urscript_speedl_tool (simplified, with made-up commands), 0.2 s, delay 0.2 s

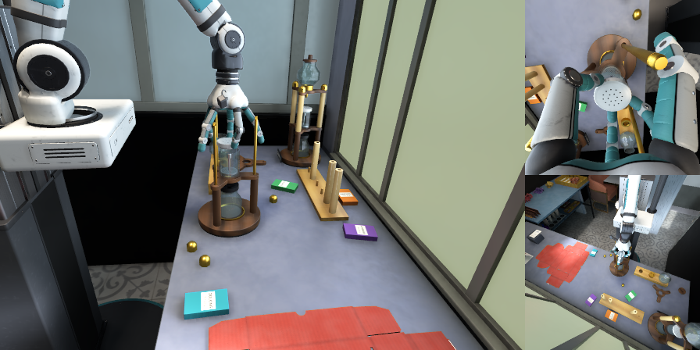R -83 277 784, 0 100 -7, -57 6 82, 55, tips 0 -34 146, 89 -29 145, 21 29 146, -21 29 146, -89 -29 145. Base. Camera 531, 2 43 90, 100 -4 0

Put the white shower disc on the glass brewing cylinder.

speedl(in_tool([0.003, -0.008, 0.005, 0.00, 0.00, 0.00]), a=5)
rq_move(191)
set_thumb([0.000, 0.000, 0.000])
set_index([0.000, 0.000, 0.000])
set_middle([0.000, 0.000, 0.000])
set_ring([0.000, 0.000, 0.000])
set_little([0.000, 0.000, 0.000])
set_base([0.000, 0.000, 0.00])
